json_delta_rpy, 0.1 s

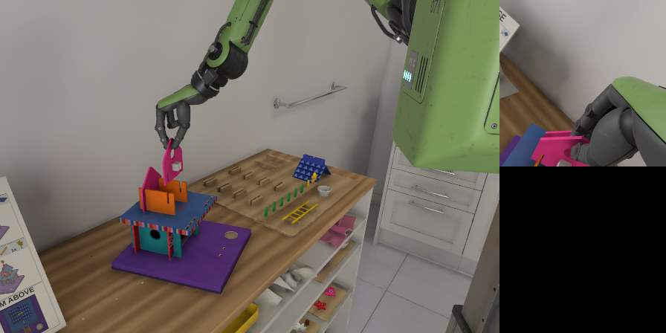R 520 -321 1164, 8 14 -99, 98 -16 6, 0, tips 15 39 124, 23 53 126, 7 53 125, -10 42 56. Base. Camera 261 419 1439, 10 -91 -39, -99 -12 3

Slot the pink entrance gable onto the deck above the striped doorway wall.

{"arm": {"position": {"x": 0.1, "y": 0.5, "z": -3.8}}}
